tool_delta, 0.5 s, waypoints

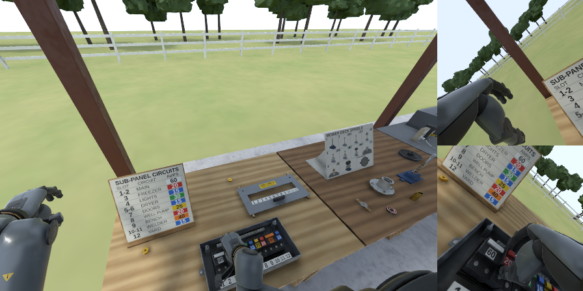R 40 719 235, 2 100 0, -30 0 95, 34, tips 17 22 124, 26 72 125, 6 72 124, -14 43 56. L -486 435 254, -20 94 29, 50 35 -79, 69, tips 17 -4 124, 27 -89 125, 6 -89 124, -13 -40 67. Base. Camera 797, 0 61 79, 100 0 0

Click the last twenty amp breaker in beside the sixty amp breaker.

R500499524500500500485t504532490i499482495m500485495r500500500 L500500500500500500499t500500500i500500500m500500500r500500500 B500500500
